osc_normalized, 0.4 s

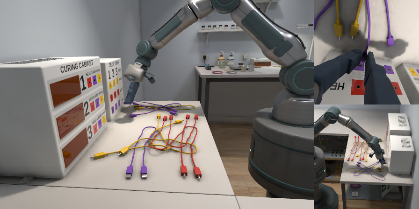R 706 177 57, 27 30 -91, -42 89 17, 11. Base. Camera 164 904 314, 45 -84 -30, -88 -47 -3

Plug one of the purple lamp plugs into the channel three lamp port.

[0.022, 0.009, -0.007, 0.000, 0.000, 0.000, 0.99, 0.000, 0.000, 0.000]
